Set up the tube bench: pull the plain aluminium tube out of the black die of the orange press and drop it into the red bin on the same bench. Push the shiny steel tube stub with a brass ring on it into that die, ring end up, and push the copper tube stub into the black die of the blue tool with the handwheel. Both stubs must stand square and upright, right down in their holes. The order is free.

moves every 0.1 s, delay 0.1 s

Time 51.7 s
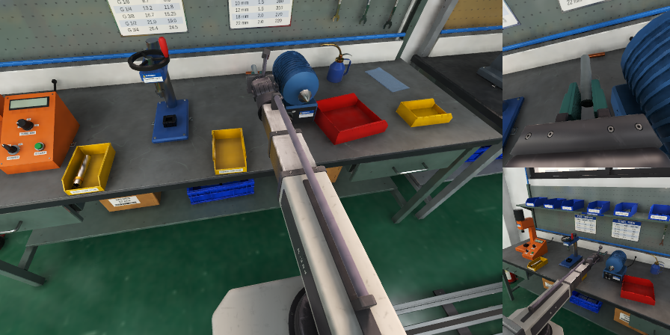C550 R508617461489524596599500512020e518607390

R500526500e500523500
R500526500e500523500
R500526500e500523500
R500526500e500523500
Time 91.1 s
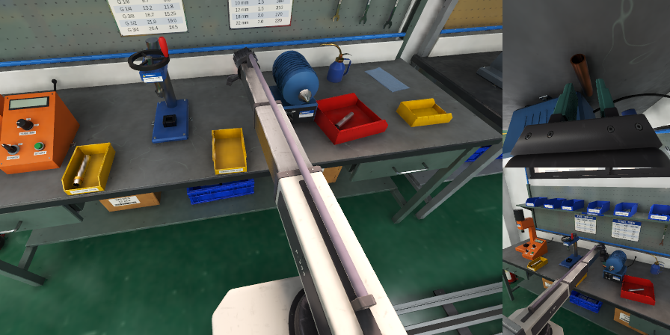C550 R511651481531594515492487599033e501606449

R500518500e500518501
R500514500e500514501
hold
hold
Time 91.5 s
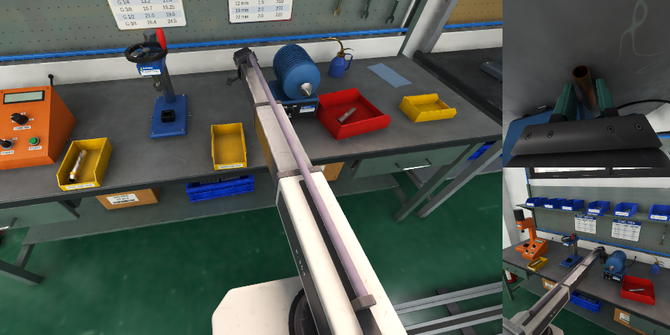C550 R511651481531594515492487599033e501606449

hold
hold
R500500500500500500467
hold
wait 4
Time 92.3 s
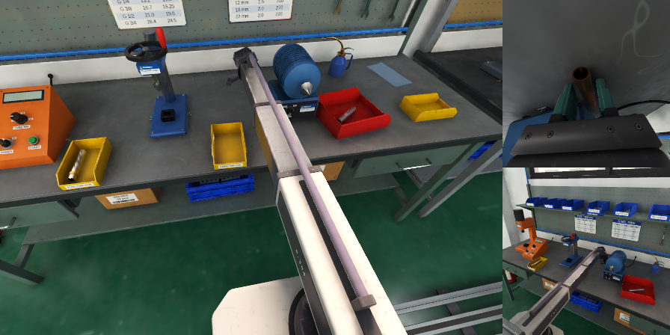C550 R511651481531594515492487599033e501606449

hold
hold
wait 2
R500499500
R500494500e500494501
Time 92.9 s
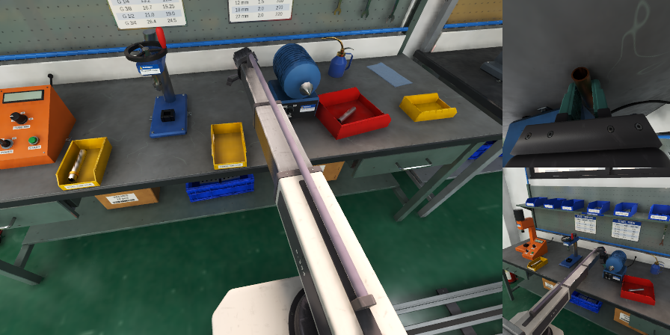C550 R511651481531594515492487599021e501606449

R500485500e499485501
R500477500e499479501
R500473500e498476500
R500475500e499477501
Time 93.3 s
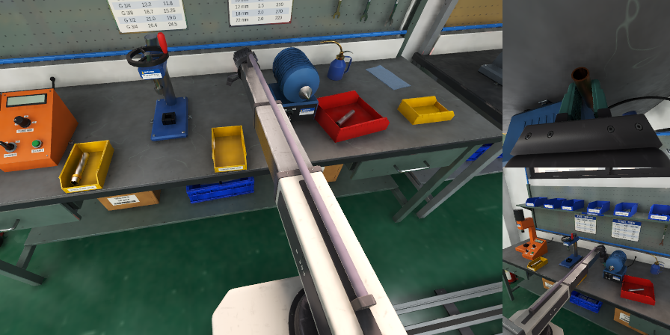C550 R511651481531594515492487599021e501606449

R500480500e500480501
R500489500e500489501
hold
hold
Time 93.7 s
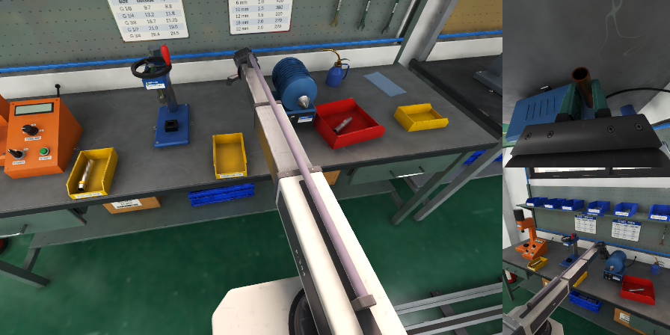C550 R511651481531594515492487599021e501606449

hold
hold
R492500499500501500500
R484500499501501502500
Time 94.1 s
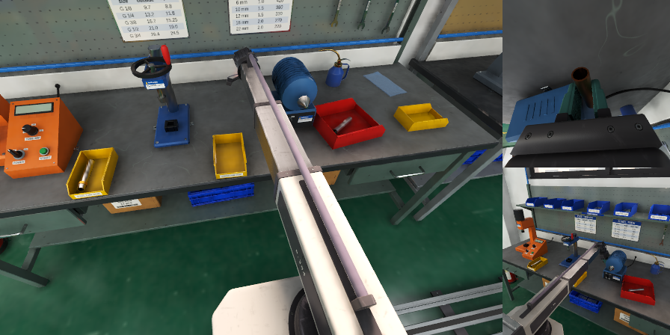C550 R510651481531594515492487599021e500606449

R480501500504502505500
R482502501507504509500
R486502499509505512500
R490501495510506514500
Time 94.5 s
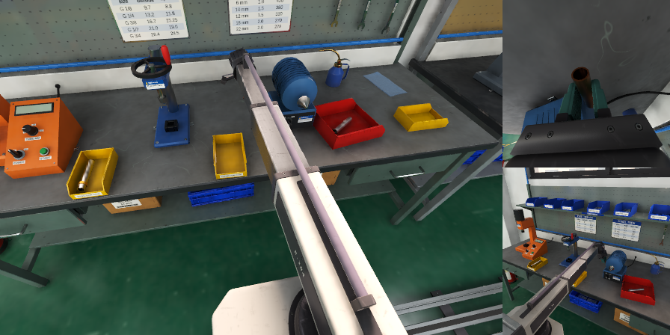C550 R503652481524595520497480598021e497606448

R493500491511507515500
R494498487510507516500
R494497483509507517500
R494495480509507517500
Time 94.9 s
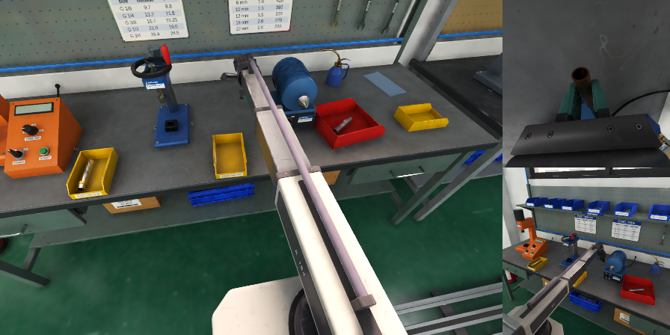C550 R499652477505595532513467594021e501606438

R494494476509507516500
R493493474508508516500
R493492472508508516500
R493490471507508517500
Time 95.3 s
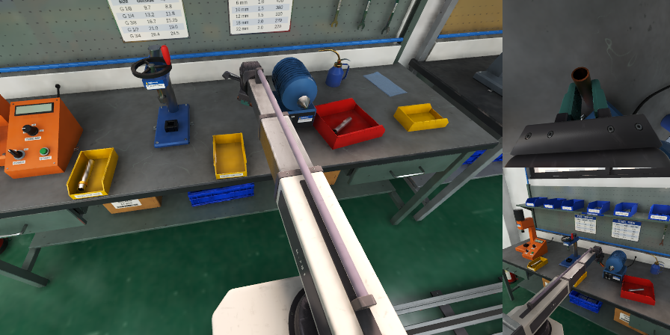C550 R497649467488589544531462587021e507606423

R493489469507507517500
R493488469507507517500
R494487467507508517500
R495485467506508517500
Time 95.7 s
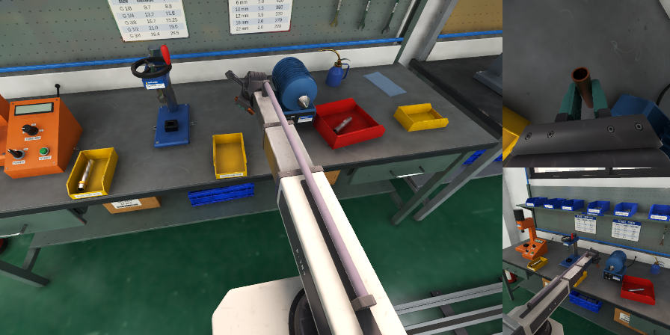C550 R494644454472579554550463579021e512606405

R495484467506507517500
R496484468506507517500
R498483469505508517500
R499482470505508518500
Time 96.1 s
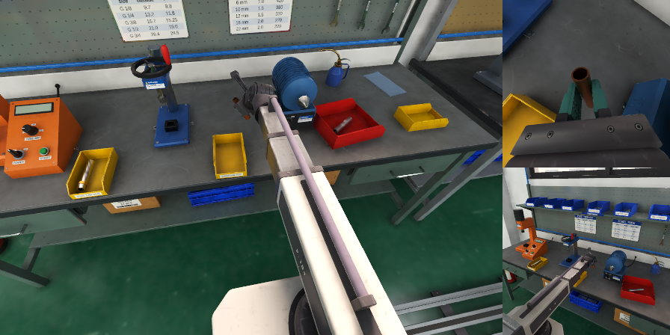C550 R492638440461566564566471569021e516606387

R500481472506508517500
R502480473506508517500
R504480476506508517500
R506480478506508517500
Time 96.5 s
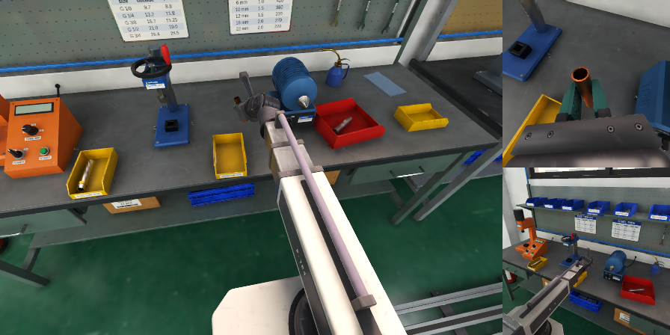C550 R493629428454548575581487557021e520606367

R507482483505508514500
R507485488504507511500
R506489493504505508500
R504492495503503506500
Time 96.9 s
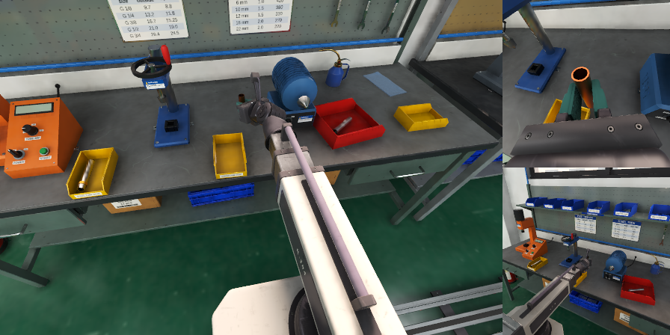C550 R495623422455536582587497549021e522606359

R502496498
R501498499
hold
R500500500
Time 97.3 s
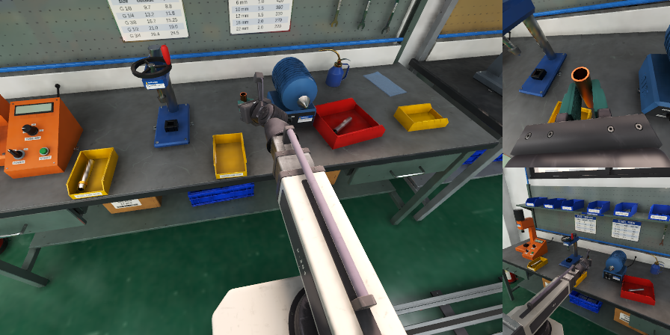C550 R496622421455533583588500548021e523606356

hold
B500502500
B500507500
B500516500
R499500500500501500500 B500525500
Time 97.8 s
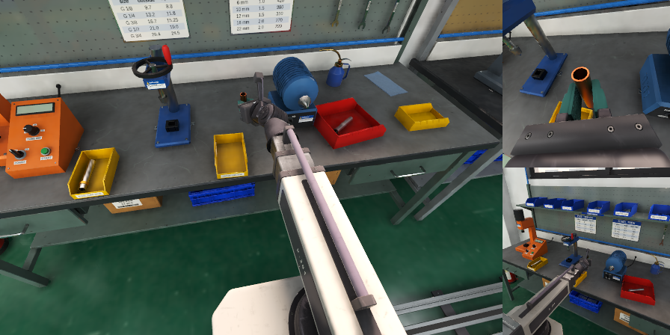C550 R496622421455533583588500548021e523606357

B501533500
B501540500
B500547500
B500552499
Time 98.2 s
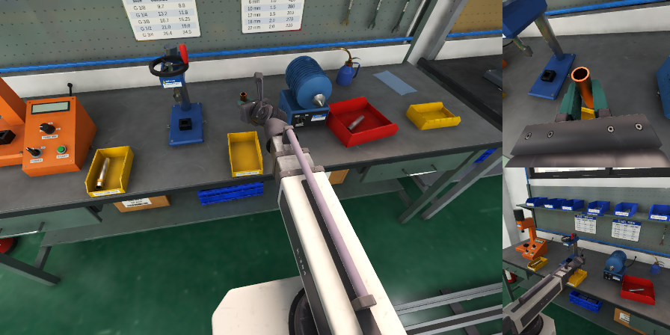C550 R496622421456533583588500547021e525606357

B500557499
B500562500
B500567500
B500569500
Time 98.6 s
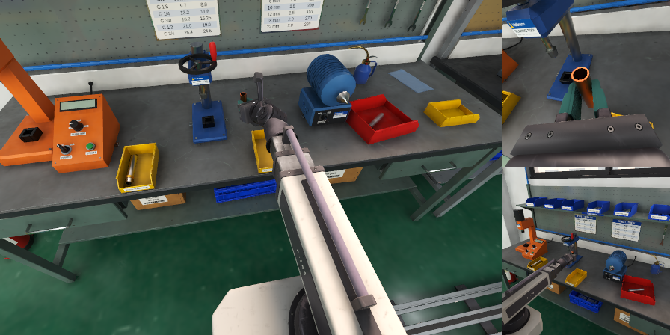C550 R496622422456533583588500547021e526606357

B500571500
B500570500
B501570499
B501570499
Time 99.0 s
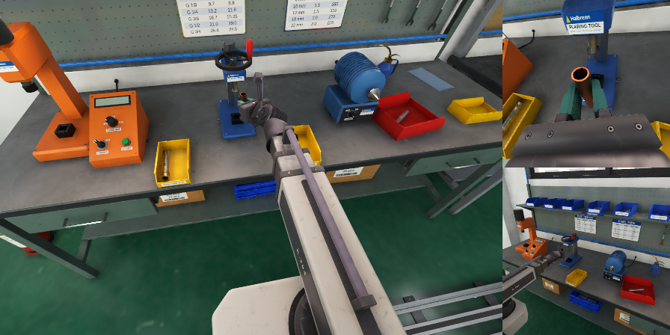C550 R496622422456533583588500547021e526606357

B500567500
R501499499 B499563500
B500559500
B501554499
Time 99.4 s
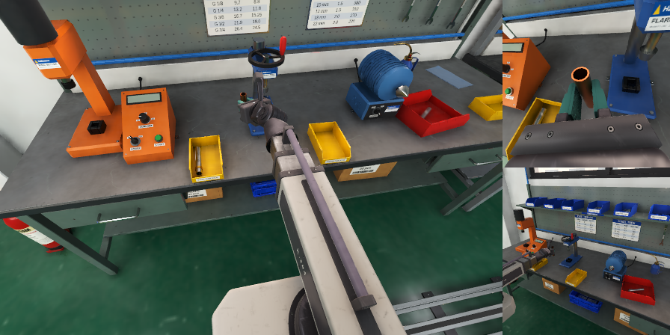C550 R496622422456533583588499547021e526606357

B500549499
B499542500
B500534500
B501526500
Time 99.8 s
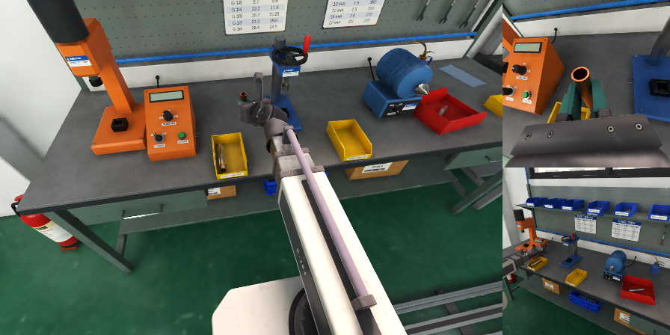C550 R496622422456533583588499547021e525606357

B500518500
B499510500
hold
hold
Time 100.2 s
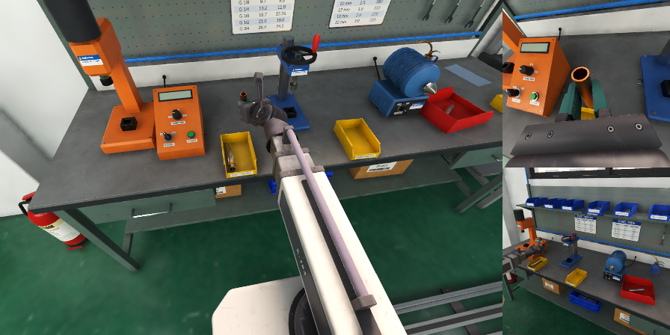C550 R496622422456533583588499547021e523606356

hold
hold
hold
hold
R510497505502502499500
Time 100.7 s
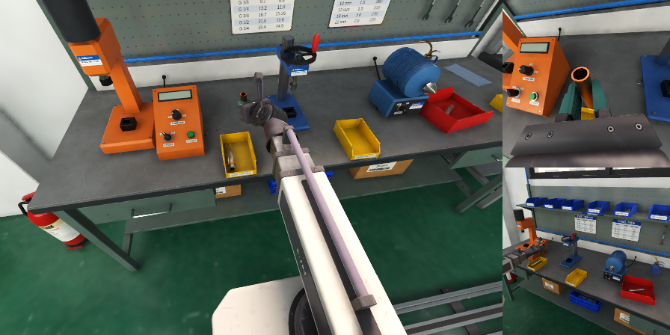C550 R496622421456533583588500547021e523606356

R520495510504505499500
R531492516506507498500
R538490520508509497500
R543488522509510497500
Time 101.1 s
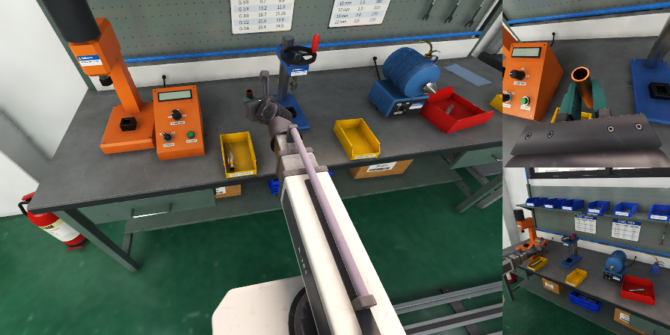C550 R506619426463528588591495540021e529606359

R542488521509511497500
R537489519508510497500
R530491516506508498500
R523493511505506499500
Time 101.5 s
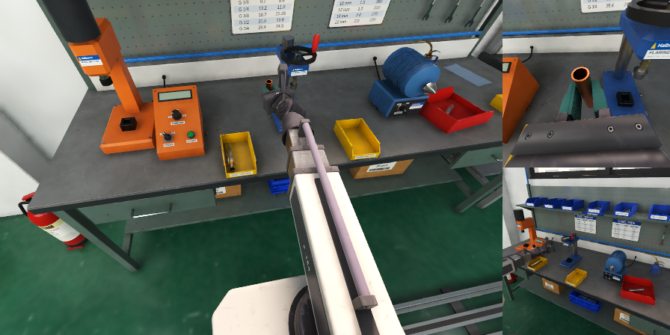C550 R520615434475520595595487528021e534606363

R515495507503504499500
R508497504
hold
hold
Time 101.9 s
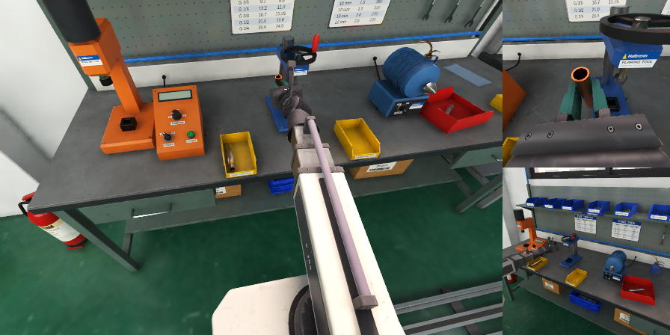C550 R527613438481516597596485521021e538606365

hold
R500502500
R500507500e499508500
R500515500e499515500
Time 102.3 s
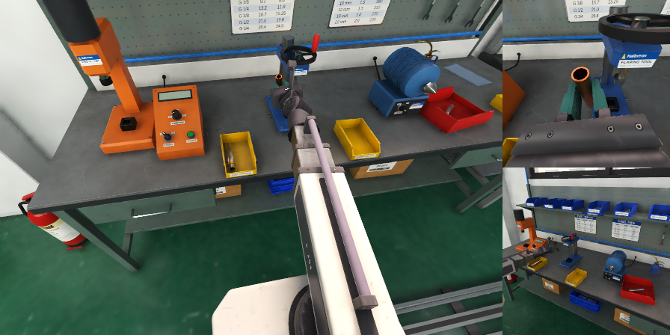C550 R527614438481516597597485521021e537605365

R499523500e499521500
R500529500e499523500
R500529500e500523500
R500527500e500523500
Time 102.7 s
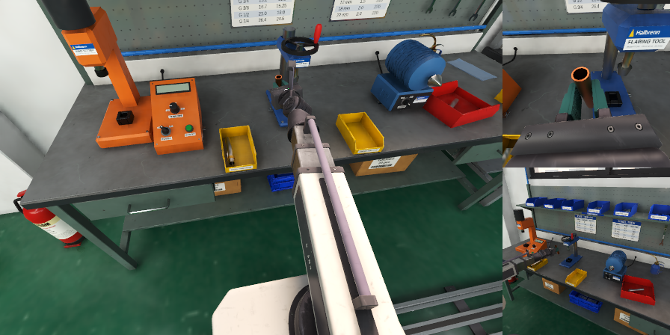C550 R527614438481517597596485522021e537604366

R500525500e500523500
R500526499e500523499
R500525499e500523499
R500521500e500523499
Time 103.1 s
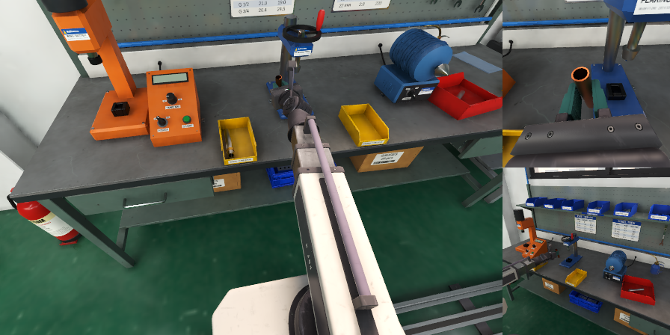C550 R527614438481518597596485522021e537604366

R500514500e500518500
R500506500
hold
hold
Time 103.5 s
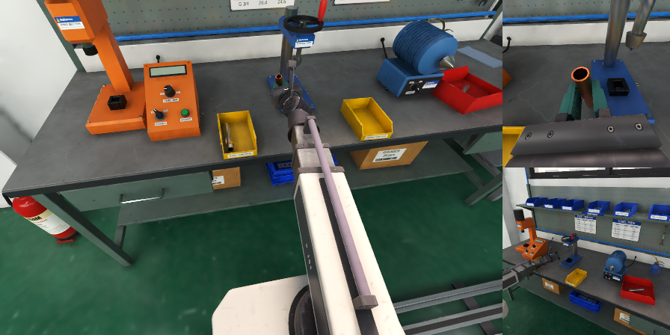C550 R527614438481516597596485521021e537606365

hold
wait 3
R507500508501501498500
R514500516501501496500
R522501525501501494500
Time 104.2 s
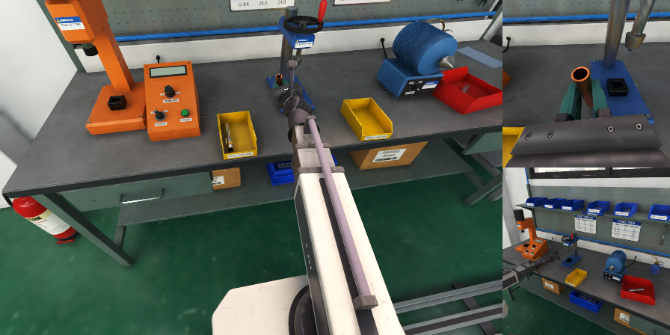C550 R529613440482516597596483521021e539606368

R527501530501501492500
R526502528500501492500
R521503524500500494500
R513503519499500496500
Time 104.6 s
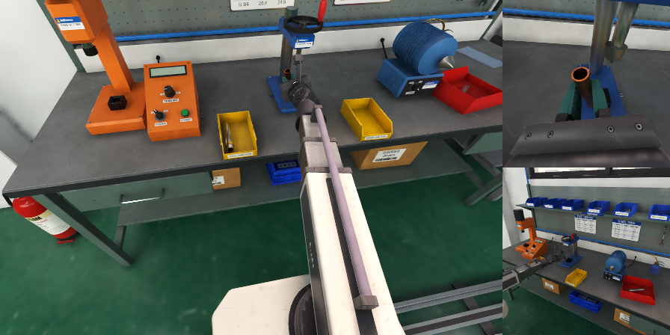C550 R538614450484517597595474520021e545606377

R505503516
R501501511499500499500
R499500507
R499500504
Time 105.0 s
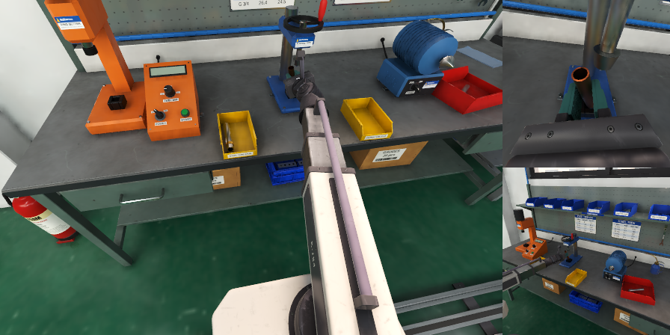C550 R541615457485519597593471520021e547606385

hold
hold
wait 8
R501501501499500501500
R502503501497501502500
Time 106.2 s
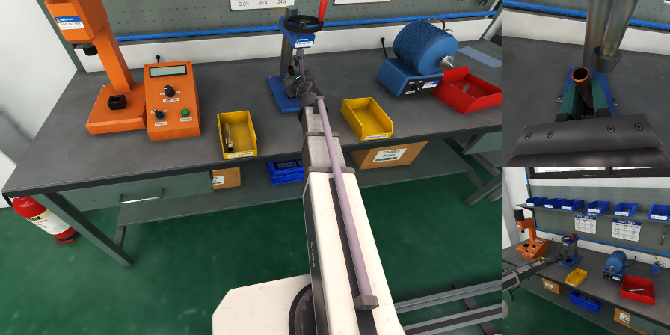C550 R541615458485519597593471521021e547606385

R502505502496501503500
R502505502496501505500
R503505502496500506500
R504504502497500507500
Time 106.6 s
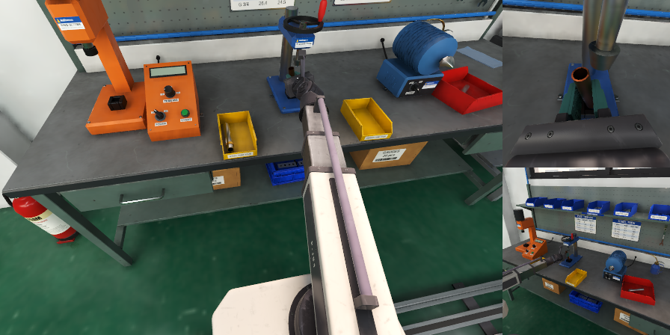C550 R542617459485524596595477521021e548606387

R505504502497501507500
R504504502497501507500
R504504502496500507500
R503505502496500507500
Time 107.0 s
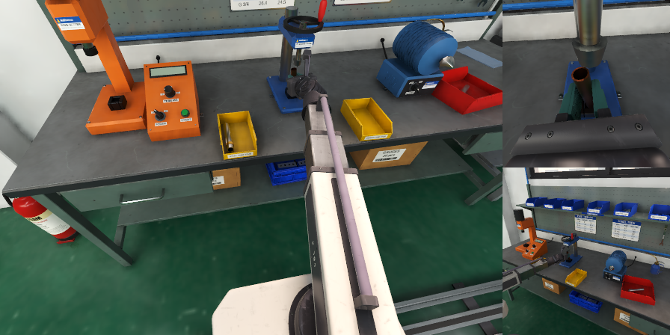C550 R544619459483527595597488521021e550606388

R503505502496500507500
R502505502496500505500
R502505502497500503500
R501504501497500502500
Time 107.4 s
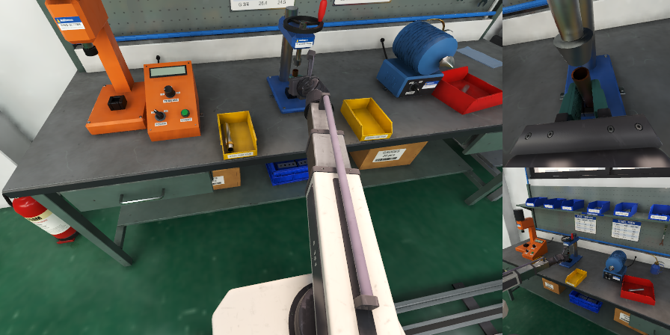C550 R545621460480531593598498522021e552606390

R501503501
R500501500499500501500
R500501500
hold
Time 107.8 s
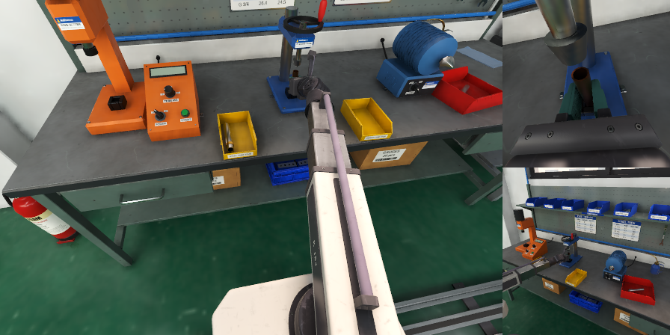C550 R545622461480533592598500522021e553606391

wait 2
R500501500
R500503500
R500504500
R500503500
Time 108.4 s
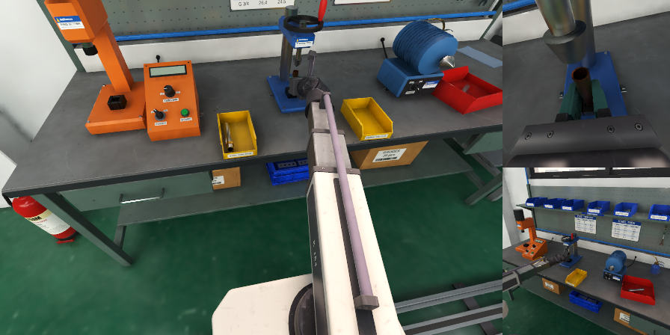C550 R545622461480533592598500522021e553606391

R500500500
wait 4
R500500500500500500519
hold
hold
hold
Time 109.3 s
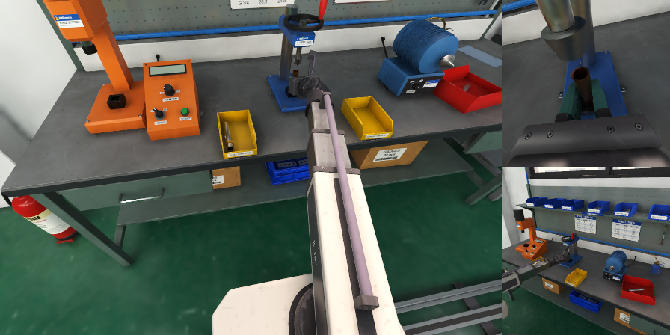C550 R545621461479532592598500522021e553606391

hold
hold
R500500500499500500540
R501500495499500500540
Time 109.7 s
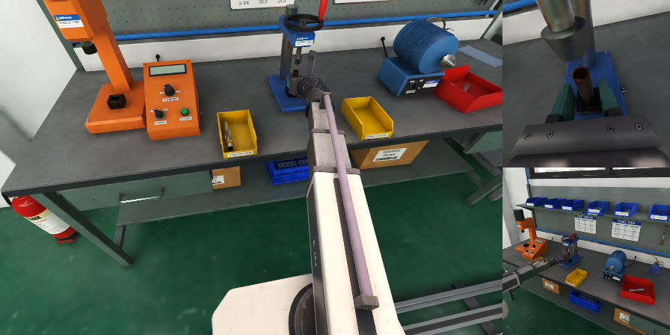C550 R545622461480533592598500522049e553606391

R503500488500500500540
R505500478500500500537
R507500472
R508500465
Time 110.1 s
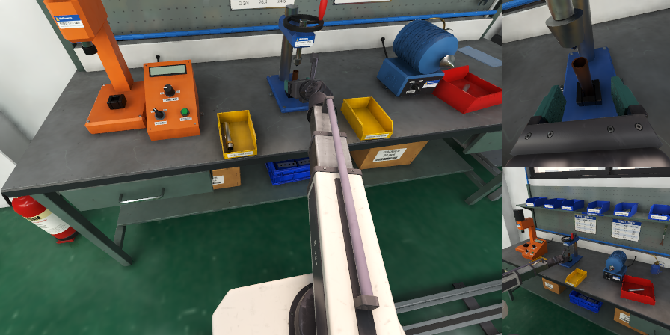C550 R547622454480533592598500522080e554606386

R509501460
R509501457
R509500458
R507500462
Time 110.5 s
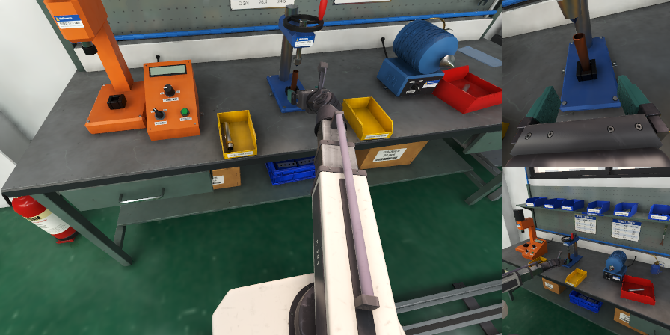C550 R551622436480533592598500522094e557606366

R507500468
R505500477
R503500484
R502500491
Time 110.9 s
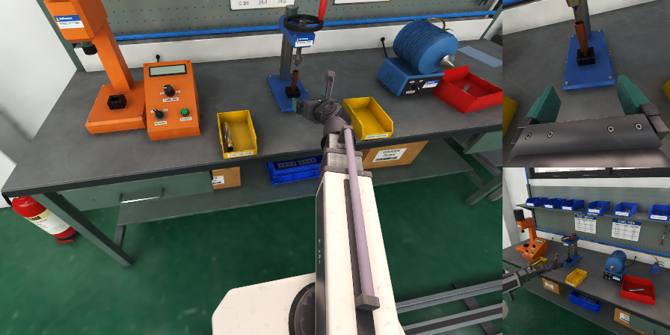C550 R553622425480533592598500522094e558606355

R501500497500500500500
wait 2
R500499500
R500495500e500495500
R500488500e500488500
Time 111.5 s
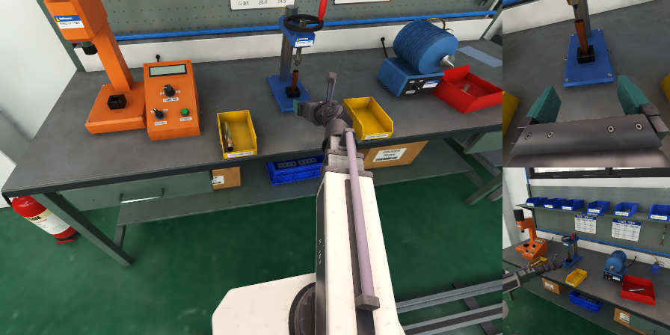C550 R553622424479532592598500522094e559606354

R500481500e500481500
R500475500e500478500
R500470500e500477499
R500470500e500477499
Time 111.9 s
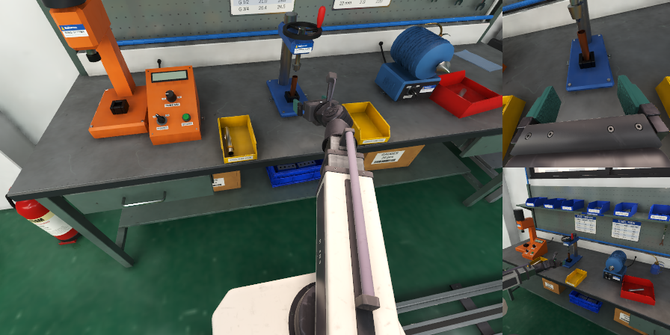C550 R553621424479532592598500522094e559606354

R500472500e500477500
R500473501e500477500
R500473500e500477500
R500473500e500477500
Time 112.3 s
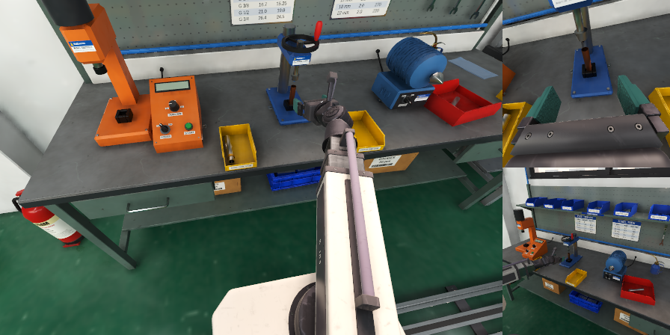C550 R553621424479531593598500522094e559604354

R500475500e500477500
R500474500e500477500
R500475500e500477500
R500479500e500477501
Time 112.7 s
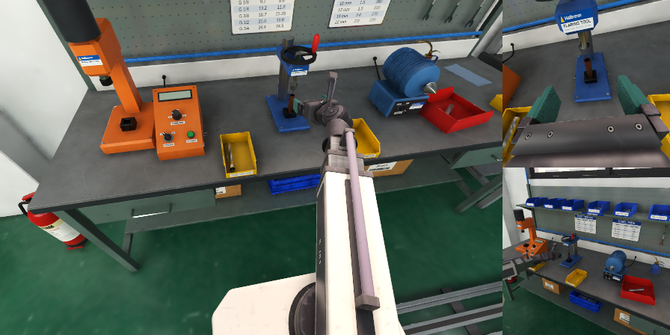C550 R553621424479531593598500522094e559606354

R500485500e500482501
R500493500
hold
hold
